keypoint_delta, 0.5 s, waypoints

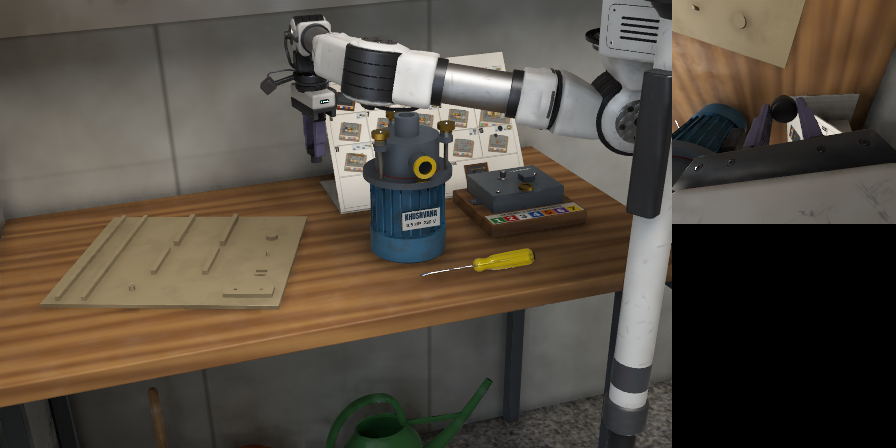R -65 509 1493, -1 100 1, -42 -1 91, 34. Base. Camera 663, -2 41 91, 100 5 0

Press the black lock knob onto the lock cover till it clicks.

R670487560487499530514500468 B500500500
